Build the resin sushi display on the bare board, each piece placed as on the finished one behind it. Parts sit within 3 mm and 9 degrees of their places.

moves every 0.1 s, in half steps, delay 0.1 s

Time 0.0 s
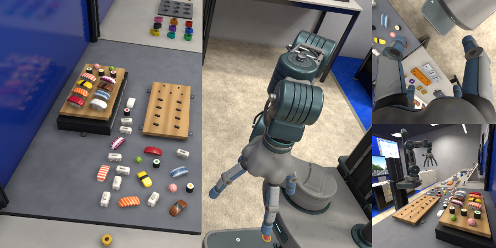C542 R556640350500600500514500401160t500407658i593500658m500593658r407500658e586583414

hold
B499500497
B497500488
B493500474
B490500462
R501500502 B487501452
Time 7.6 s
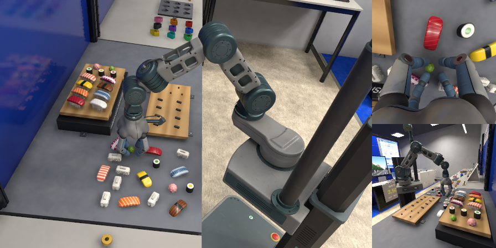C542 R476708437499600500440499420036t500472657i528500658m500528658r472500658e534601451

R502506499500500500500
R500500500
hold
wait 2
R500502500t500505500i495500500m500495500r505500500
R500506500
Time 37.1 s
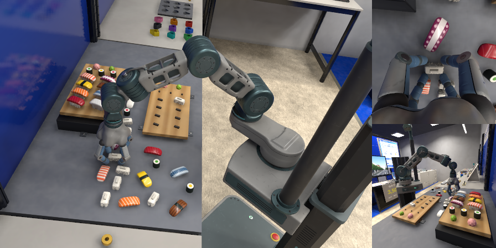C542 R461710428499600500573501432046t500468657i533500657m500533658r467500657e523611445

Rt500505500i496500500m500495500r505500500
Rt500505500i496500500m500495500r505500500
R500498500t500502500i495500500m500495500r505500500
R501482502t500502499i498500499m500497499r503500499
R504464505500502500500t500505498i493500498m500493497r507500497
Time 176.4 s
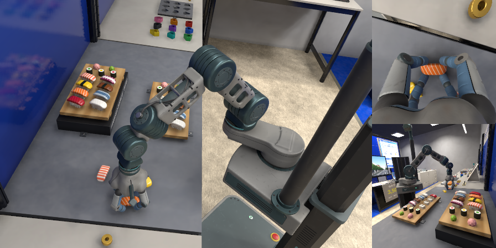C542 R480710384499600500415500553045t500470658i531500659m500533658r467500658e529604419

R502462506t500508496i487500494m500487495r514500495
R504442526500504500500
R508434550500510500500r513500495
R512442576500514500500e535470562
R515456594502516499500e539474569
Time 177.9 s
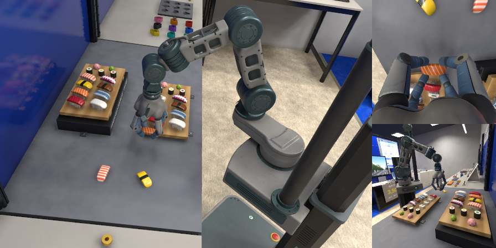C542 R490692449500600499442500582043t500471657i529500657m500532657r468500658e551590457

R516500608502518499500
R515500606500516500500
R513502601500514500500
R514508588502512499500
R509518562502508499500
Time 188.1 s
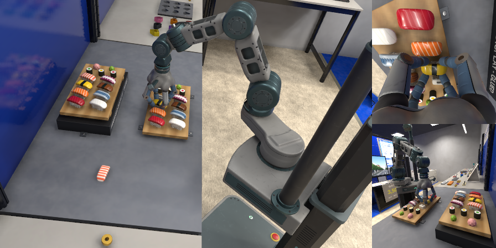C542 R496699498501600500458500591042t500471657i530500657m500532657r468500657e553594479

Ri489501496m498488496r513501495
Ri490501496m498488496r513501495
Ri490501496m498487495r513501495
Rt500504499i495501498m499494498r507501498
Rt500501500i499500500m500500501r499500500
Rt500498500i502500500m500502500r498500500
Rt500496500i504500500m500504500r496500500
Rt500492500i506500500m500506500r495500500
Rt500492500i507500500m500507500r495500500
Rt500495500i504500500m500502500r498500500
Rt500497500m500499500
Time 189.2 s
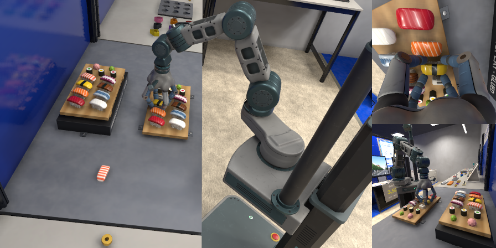C542 R496699498501600500458500591055t500464657i536500657m500538657r463500658e553594479

R499488496500498500500t500498500
R498466492500496500500
R487458473500488500500
R473468443500476500500t500501500
R463486424500466500500
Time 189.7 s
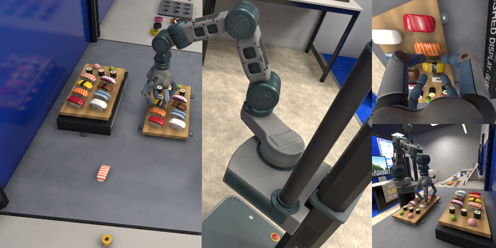C542 R495694495501600500454500589057t500461657i537500657m500538657r462500658e554593477

R462496422500462500500
R466498427500462500500
R467500431498462501500
R468500434498462501500
R470500440500462500500
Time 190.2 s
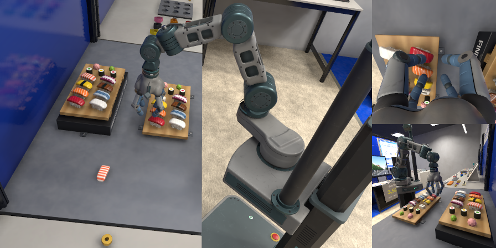C542 R485692475501600500427500568056t500462657i537500657m500538657r462500658e548593468

R472500440500462500500
R472500440500462500500
R473500441500462500500
R473500443500462500500
R473500443498462501500
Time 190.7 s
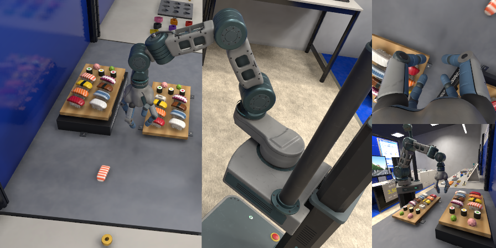C542 R478692459501600501408501538056t500462657i537500657m500538657r462500658e542595461

R473500443498462501500
R472500444500462500500
R473500441500462500500
R473500441500462500500
R473500441501462502500
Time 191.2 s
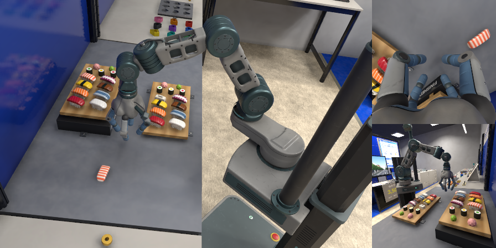C542 R470692443501600500400501503056t500462657i537500657m500538657r462500658e535598453

R472500440499464503500
R472502438498464501500
R469504436500462500500
R466510433500462500500
R468520433500462500500e466534460
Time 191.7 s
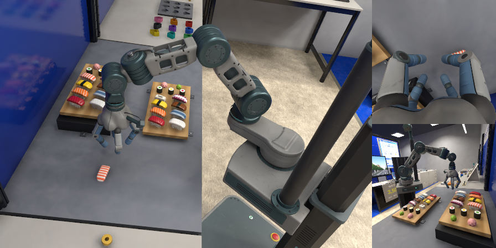C542 R462692427500600500405500468056t500462657i537500657m500538657r462500658e528602444

R468530434501464502500e466540460
R474538445501470502500
R483542461498478501500
R492534482498486501500
R496514495
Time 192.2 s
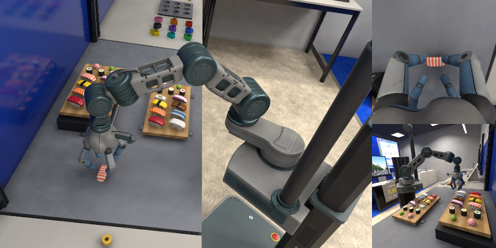C542 R455701411501600500419501441056t500462657i537500657m500538657r462500658e519612434

hold
R500500500
hold
hold
R503516501t500497500i503500500m500503500r497500500
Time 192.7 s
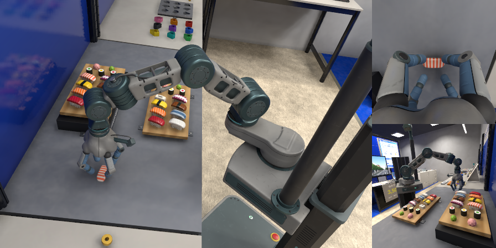C542 R454703410500600500420500439056t500462657i537500657m500538657r462500658e518613433

R503532503
R503534503
R501528502
R500516500
hold
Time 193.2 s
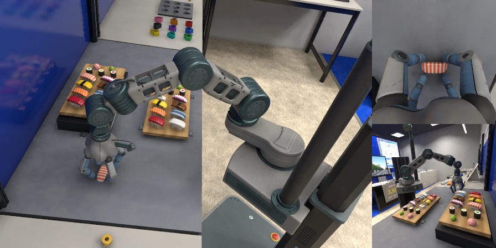C542 R455709411500600500420500439062t500460657i540500657m500540657r460500658e517615433

hold
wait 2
R500502500t500505500i495500500m500495500r506500500
hold
R500502500t500505500
Rt500505500i495500500m500495500r506500500
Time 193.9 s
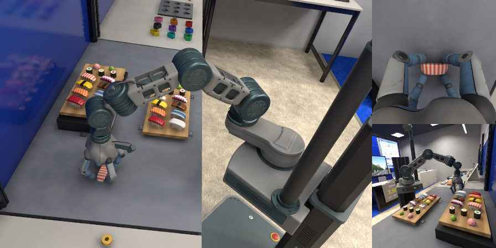C542 R455710411500600500420500440056t500463657i537500657m500537657r463500658e517615433

Rt500505500i495500500m500495500r506500500
Rt500505500m500495500
Rt500505500i495500500m500495500r506500500
R500498500t500501499i498500499m500498499r503500499
R500484500t500504498i493500497m500493497r508500497
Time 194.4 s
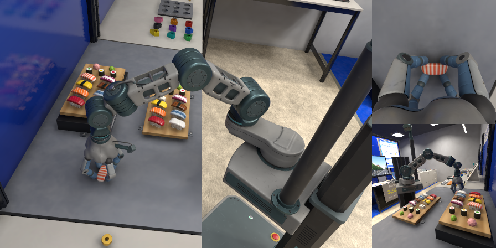C542 R455710411500600500420500440045t500469658i532500658m500533658r468500658e517615433

R501464504500498500500t500507497i489500495m500488495r512500495
R509446520500490500500t500508497i488500495m500487495r513500495
R517436539500482500500m500488496
R526442563500476500500i489500496
R532454580500472500500
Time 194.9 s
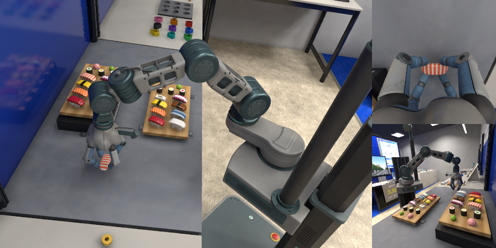C542 R457698417499600500427500432043t500470657i531500657m500531657r470500657e521610436

R538468591501468497500
R538480593501464497500
R537490589500464500500
R536496587500464500500
R534498586499466498500
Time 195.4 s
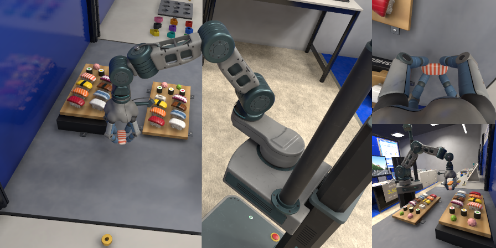C542 R467692441499600500451500413043t500470657i531500657m500531657r470500657e533601451

R533500584501466497500
R533500584502464499500
R534500581500464500500
R533500582500464500500
R533500584500464500500
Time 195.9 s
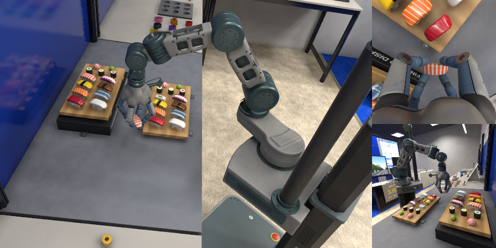C542 R476692463500600500482500402043t500470657i531500657m500531657r470500657e541598463

R535500583502466499500
R536498585502466499500
R537500589499464498500e531504543
R538500593499464498500e531506545
R539500595500466500500
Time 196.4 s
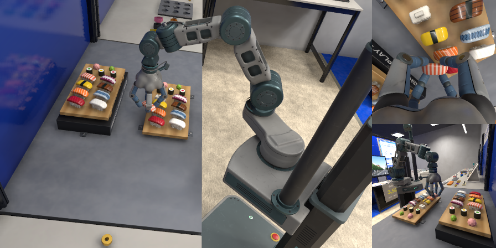C542 R486692487501600500516500401043t500470657i531500657m500531657r470500657e550597474

R536500593500468500500
R534504586500474500500
R530508574502478499500
R523518551502484499500
R512524532500492500500
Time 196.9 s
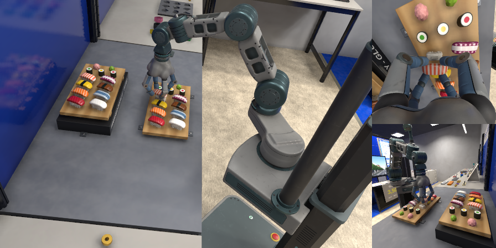C542 R495693509501600500540500408043t500470657i531500657m500531657r470500657e556598485

R504516513
hold
hold
hold
R500504500500496500500
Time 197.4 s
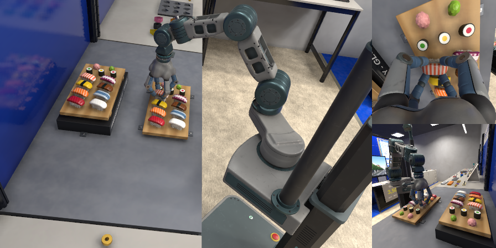C542 R496696512501600500542500409043t500470657i531500657m500531657r470500657e556600487

R499508498
R499510498
R500512500
R500512500
R500510500
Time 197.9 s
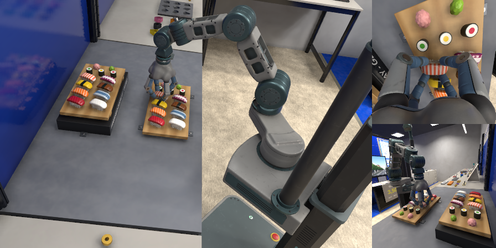C542 R496698512501600500544500410042t500470657i531500657m500531657r470500657e555600487

R500506500
hold
hold
Rt500503499i495500499m500494498r506500498
Rt500499500i501500500m500499500r500500501
Rt500498500i502500500m500502500r498500500
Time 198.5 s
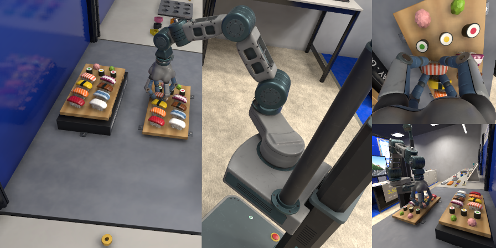C542 R496699512500600500544500410043t500469657i532500657m500531657r470500657e555601488

Rt500496500i504500500m500504500r496500500
Rt500496500m500504500r496500500
R500500500t500497500i503500500r497500500
Rt500498500i501500500r496500500
Ri501500500m500501500
R500488500t500499500m500501500
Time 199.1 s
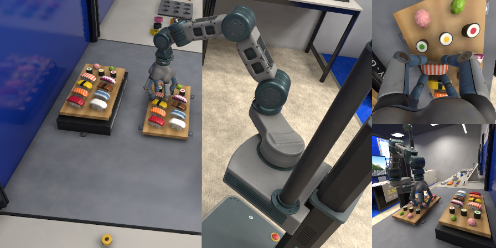C542 R496699512501600500544500410053t500464657i536500657m500536657r464500658e555601488

R500466500
R502444493i501500500
R501424485t500499500
R503416470500498500500
R504418455
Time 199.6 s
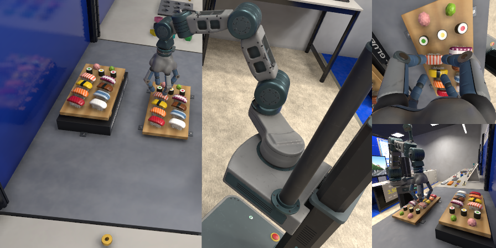C542 R496686509500600500544500410055t500463657i537500657m500537657r462500658e558597485

R508428439500500500500
R510438425
R510452415
R511466408
R509480411
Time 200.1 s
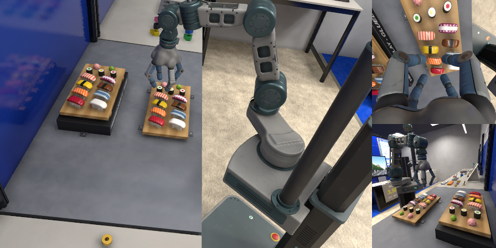C542 R498669490499600501544501410055t500463657i537500657m500537657r462500658e567589476

R509494417
R508506434
R506516452
R504516473
R501508489
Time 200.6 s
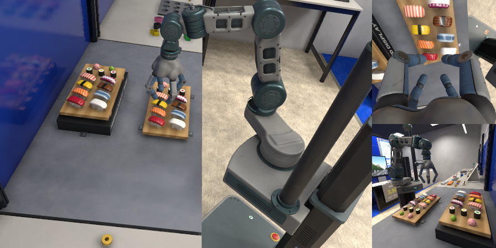C542 R500670472500600501544501410055t500463657i537500657m500537657r462500658e570586470

hold
hold
hold
hold
hold
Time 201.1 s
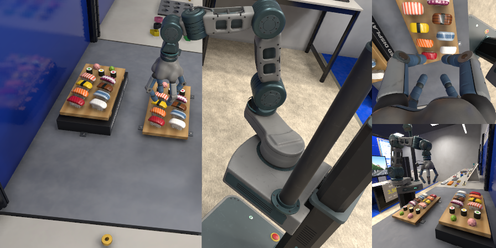C542 R501670472500600500544500410055t500463657i537500657m500537657r462500658e570586470

hold
hold
hold
hold
hold
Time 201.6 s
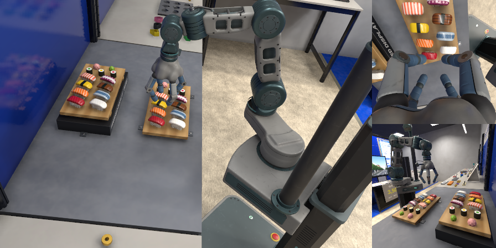C542 R501670472500600500544500410055t500463657i537500657m500537657r462500658e570586470

done
